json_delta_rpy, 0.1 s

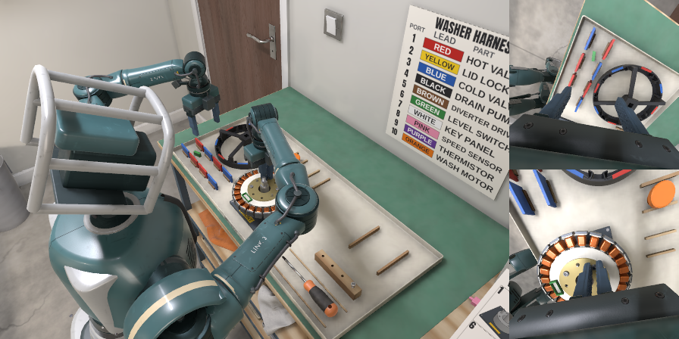R 454 145 98, -1 1 -100, 100 -6 -1, 9. L 404 409 154, -1 -1 -100, 97 25 -1, 80. Base. Camera 19 -561 878, 36 65 -67, 83 -55 -7

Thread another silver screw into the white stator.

{"right": {"rotation": {"roll": -0.1, "pitch": -0.2, "yaw": -0.2}, "grip": 0.22}}
